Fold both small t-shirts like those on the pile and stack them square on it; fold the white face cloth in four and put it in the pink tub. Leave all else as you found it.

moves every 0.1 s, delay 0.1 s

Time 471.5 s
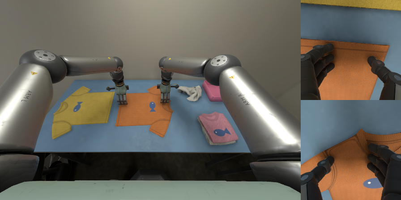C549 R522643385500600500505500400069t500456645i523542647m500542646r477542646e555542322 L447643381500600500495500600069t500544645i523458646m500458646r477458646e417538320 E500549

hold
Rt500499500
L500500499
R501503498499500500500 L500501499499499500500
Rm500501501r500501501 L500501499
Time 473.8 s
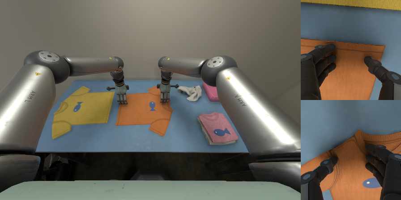C549 R522643386500600498506498400052t500466644i523536646m500537646r477537646e553543323 L447644381500600498494502600052t500534644i523463646m500464646r477462646e419538320 E500549

Rt500508498i500493499m500493499r500493499 Lt500492499r500509500
Rt500495502i500501501m500500501r500500501 Lt500499501i500505500m500506500r500506500
Rt500486504i500507502m500506502r500506502 L500501499t500502502i500503501m500504501r500504501
Rt500483504i500508502m500508502r500508502 Lt500503502m500502501r500502501
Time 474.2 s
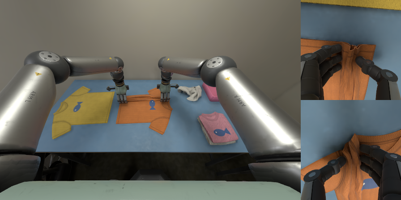C549 R522643385500600497506497400028t500481641i523526645m500527645r477527645e553543322 L447644381500600497494503600027t500519641i523474645m500475645r477474645e419539320 E500549

Rt500485503i500507501m500508501r500508501 Lt500503502
Rt500487502m500506501r500506501
Rt500489501i500501500m500504500r500505500 Lt500502501
Rt500491501 L500503500t500502501
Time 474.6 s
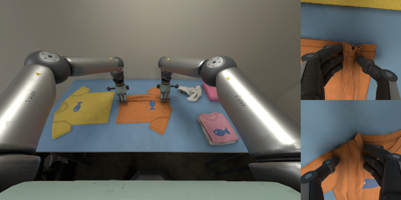C549 R522643386500600498505498400050t500466645i523534647m500534647r477534647e553543323 L447644381500600497494502600027t500522643i523476646m500476646r477476646e419539320 E500549

Rt500501500i500497500m500497500r500497500 Lt500503501r500499500
Rt500510499i500496500m500495500r500495500 L500502499t500507502i500497501m500497501r500497501
Rt500521496i500491499m500490499r500489499 Lt500510502i500494501m500493501r500494501
Rt500530491i500486497m500486497r500485497 Lt500511502i500493501m500492501r500493501
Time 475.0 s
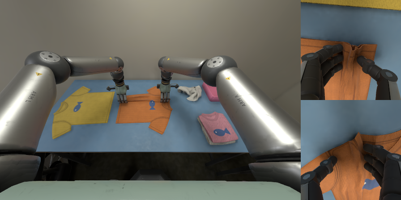C549 R522643386500600498505498400053t500463645i523532647m500534647r477534647e553543323 L447644382500600498494502600029t500522644i523475646m500476646r477475646e419539320 E500549

Rt500523493i500487497m500487497r500487497 Lt500510501i500493500m500493500r500493500
R500502498t500511498i500491499m500491499r500491499 L500502498t500509500i500494500m500494500r500494500
Rt500500502 Lt500509500
Rt500495504i500499501m500499501r500499501 Lm500497500
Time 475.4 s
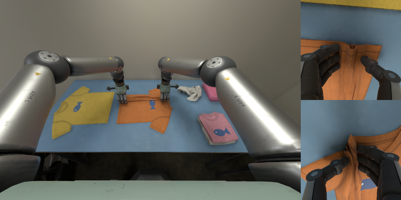C549 R522643385500600497505498400014t500488638i523519644m500520644r477520644e553544323 L447643382500600498494502600044t500531645i523469646m500469646r477469646e419538320 E500549

R501501499i500500501m500500501r500499501 L500501499
R501502499t500495503m500500501r500500501 Lt500498500i500501500m500501500r500501500
Rt500495502i500501501m500500501r500500501 L500502498t500491500i500504500m500504500r500504500
Rt500495502m500501501r500501501 Lt500484497i500507499m500508499r500507499
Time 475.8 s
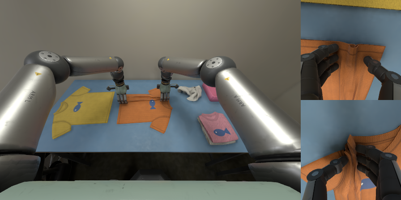C549 R522643385500600497506497400017t500485642i523518645m500519645r477519645e553544323 L447643382500600498494502600051t500536644i523467646m500467646r477467646e419538320 E500549

R501502499m500501501 Lt500482496i500509499m500509499r500509499
Rt500496502r500501501 Lt500488497
Rt500496502i500502501m500501501r500502501 Lt500494500i500505500m500505500r500505500
R501502498t500492502i500505501m500504501r500504501 L500502500t500500501
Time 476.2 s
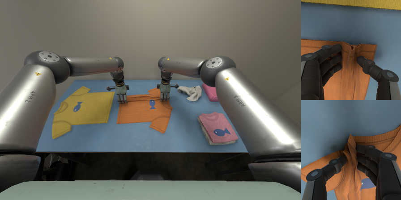C549 R522643386500600497506497400019t500483643i523519646m500520645r477520646e553543323 L447644381500600498494502600028t500520642i523475646m500475645r477475645e419539320 E500549

R501502498t500489502i500508501m500507501r500507501 Lt500502502
Rt500489502i500509501m500508501r500508501 L500502499
R501502498t500489501i500508500m500508500r500508500 Lt500503502m500500501
Rt500490502i500506500m500506501r500507501 Li500500501r500500501
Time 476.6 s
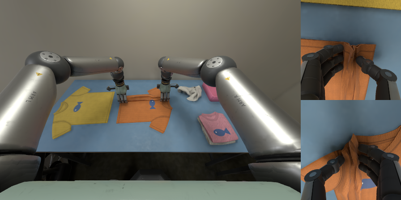C549 R522643386500600498505498400030t500477644i523525647m500524646r477524646e553543323 L447644382500600497494503600025t500520643i523477645m500477645r477477645e419539320 E500549

Rt500490501m500505500 Lt500503502
Ri500501500 L500502499
R501502499t500500501i500496500m500497500r500497500 Lt500503501
Rt500508499i500496499r500496499 L500502499t500504501i500499500m500499500r500499500
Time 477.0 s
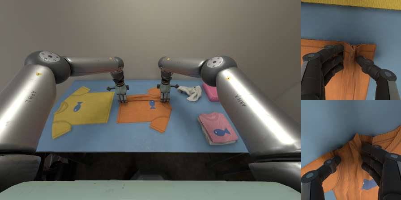C549 R522643386500600498505498400043t500469644i523530647m500530646r477530647e553543323 L447644382500600498494502600025t500521644i523477646m500478646r477477646e419539321 E500549

R500502498t500519495i500491498m500490498r500490498 Lt500506501i500498500m500497500r500497500
Rt500527490i500487496m500486496r500486496 Lt500506501i500497500
Rt500521492i500489497m500488497 L500501499t500506501m500497501r500497501
Rt500509498i500494499m500494499r500493499 Lt500506501i500497501
